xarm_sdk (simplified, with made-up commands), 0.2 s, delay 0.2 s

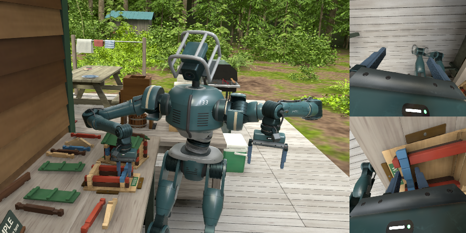R 324 -251 62, 0 0 -100, 24 -97 0, 37. L 362 357 238, 0 0 -100, 0 -100 0, 110. Base. Camera 1470 300 722, -92 -26 -29, -28 96 4
right.set_servo_cartesian([323.7, -251.4, 61.9, 179.9, 0.2, 14.0])
right.set_gripper_position(288)
left.set_servo_cartesian([362.1, 357.4, 238.0, 179.8, -0.1, 0.0])
left.set_gripper_position(850)
base.move(0.0, 0.0, 0.0)

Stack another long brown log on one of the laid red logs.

right.set_servo_cartesian([323.1, -259.5, 93.6, 180.4, 0.1, 14.0])
left.set_servo_cartesian([362.3, 357.4, 237.9, 179.8, -0.1, 0.0])
